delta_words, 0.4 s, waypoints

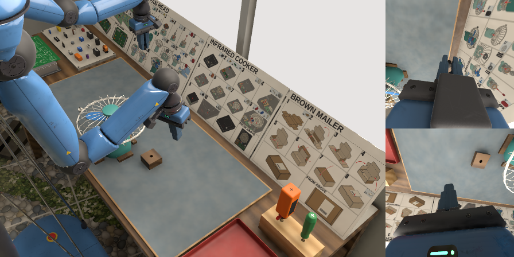R -20 902 900, 14 99 8, -84 8 53, 0. L -173 932 1446, 0 100 0, 79 0 62, 12. Base. Camera 1131, 2 70 72, 100 -3 0

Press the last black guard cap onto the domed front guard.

R up 22 open 1 L up 23 close 12 B500500500
